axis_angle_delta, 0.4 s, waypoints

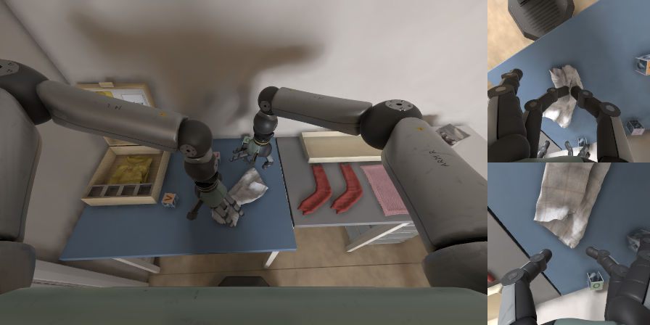R 599 -51 932, 4 8 -100, 28 96 8, 54, tips 0 -37 145, 23 102 129, 0 35 147, -23 102 129. L 386 96 976, 0 -2 -100, 49 87 -2, 0, tips 0 12 144, 23 -78 145, 0 -6 145, -23 -89 140. Base. Head 0 52. Camera 132 1 1545, 61 0 -79, 0 -100 0

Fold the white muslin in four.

right position: -0.3 -2.6 0.9; rotation: 0.16 -0.11 0.98 11.8; gripper: 5.5; thumb: 0.0 0.0 0.0; index: 0.0 0.0 0.0; middle: 0.0 0.0 0.0; ring: 0.0 0.0 0.0
left position: 2.0 -0.7 3.7; rotation: -1.00 0.02 -0.01 3.7; thumb: 0.0 -0.9 -0.3; index: 0.0 0.0 0.0; middle: 0.0 1.2 -0.6; ring: 0.0 0.0 0.0
base: 0.0 0.0 0.0
head: 0.0 0.1
